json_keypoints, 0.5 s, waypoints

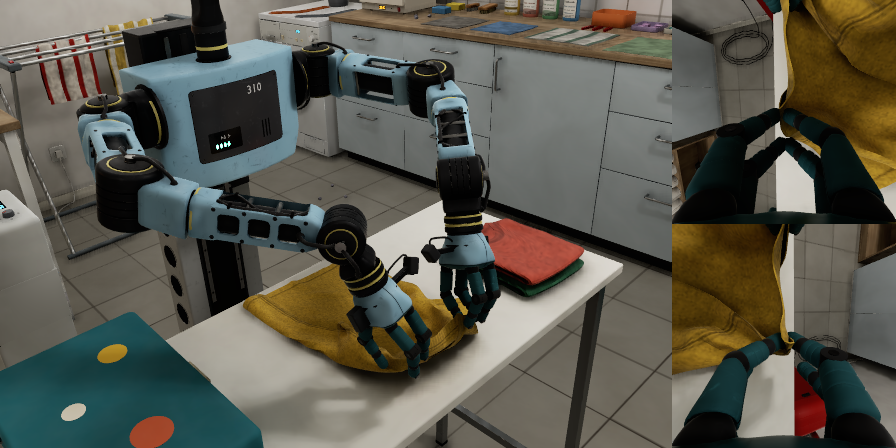R 643 -81 78, 33 23 -92, 94 0 34, 0, tips 19 -4 131, 19 8 133, -19 23 131, -19 -44 131. L 643 64 78, 34 -23 -91, -94 0 -34, 0, tips 19 5 132, 19 -9 132, -19 -3 132, -19 6 131. Base. Camera 1142 -603 688, -69 55 -47, 65 76 -6
{"right": {"points": [602.6, -107.7, 187.7, 633.2, -80.6, 74.4, 652.0, -80.6, 81.3], "thumb": [18.9, -3.8, 130.7], "index": [18.6, 8.1, 133.4], "middle": [-18.6, 22.9, 130.9], "ring": [-18.6, -44.3, 130.9]}, "left": {"points": [602.5, 92.1, 188.0, 633.3, 64.2, 75.0, 652.1, 64.2, 81.9], "thumb": [18.9, 5.5, 131.9], "index": [18.6, -9.3, 132.4], "middle": [-18.6, -2.5, 132.1], "ring": [-18.6, 6.4, 131.5]}, "base": [0.0, 0.0, 0.000]}

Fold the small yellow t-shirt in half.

{"right": {"points": [636.4, -110.9, 156.8, 661.1, -83.8, 42.1, 680.2, -83.9, 47.9], "thumb": [18.9, 26.2, 110.5], "index": [18.6, -40.0, 87.9], "middle": [-18.6, 22.1, 131.7], "ring": [-18.6, -43.9, 130.6]}, "left": {"points": [636.9, 87.6, 157.6, 661.1, 60.5, 42.8, 680.8, 60.4, 48.8], "thumb": [19.0, -28.4, 106.0], "index": [18.6, 37.7, 90.4], "middle": [-18.6, 41.3, 88.2], "ring": [-18.6, -37.4, 90.5]}}
